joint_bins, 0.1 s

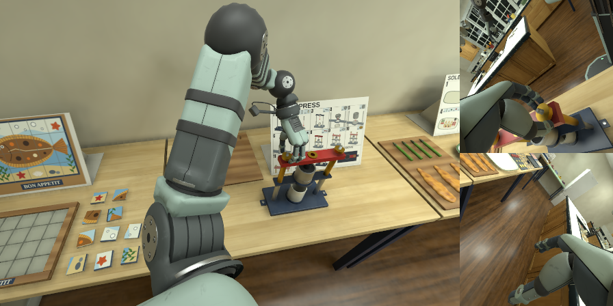R joints 167 21 31 130 52 -10 19, 444 -220 1182, 0 0 -100, 91 -42 0, 81, tips 13 -8 103, 20 86 105, 5 88 106, -9 34 55. L joints 147 27 -38 92 -62 -57 -80, 412 368 1120, 0 0 -100, -8 100 0, 30, tips 13 -17 104, 21 -61 106, 5 -59 105, -9 -36 47. Torso joints 819. Base. Head 65 46. Camera 88 74 1552, 29 63 -72, 91 -42 0

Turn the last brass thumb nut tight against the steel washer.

128 128 128 128 128 128 128 255 128 128 128 128 128 128 128 128 128 128 128 128 140 122 122 149 146 154 140 136 128 126 128 128 128 128 128 128 128 128 128 129 128 128 128 128 128 128
